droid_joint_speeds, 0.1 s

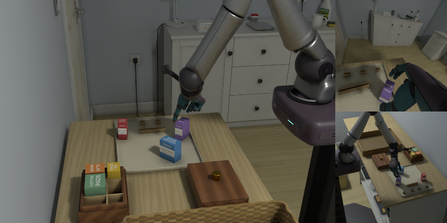R joints -7 39 -15 115 -49 45 172, 434 -180 112, 29 -23 -93, -63 -78 0, 70, tips 15 4 124, 24 89 125, 6 89 125, -10 40 66, -21 39 60. Torso joints 723. Base. Camera 681 1018 725, -15 -88 -45, -99 16 0

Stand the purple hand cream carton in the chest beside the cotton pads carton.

[-0.13, 0.09, -0.19, -0.01, 0.16, -0.12, -0.06, 0.27, 0.000, 0.000, 0.000, 0.000, 0.000, 0.000, 0.000, 0.000, 0.000, 0.000, 0.000, 0.000, 0.000, 0.000, 0.000, -0.003, 0.000, 0.000, 0.00]
